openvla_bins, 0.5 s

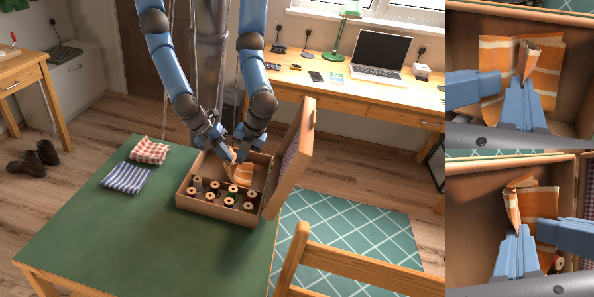R 18 32 962, 59 72 37, 78 -39 -49, 2. L 58 35 949, -25 70 66, 91 41 -9, 2. Base. Camera 1465, 8 -78 -62

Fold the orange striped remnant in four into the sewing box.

111 131 137 130 123 134 8 112 132 138 130 124 134 8 128 128 128
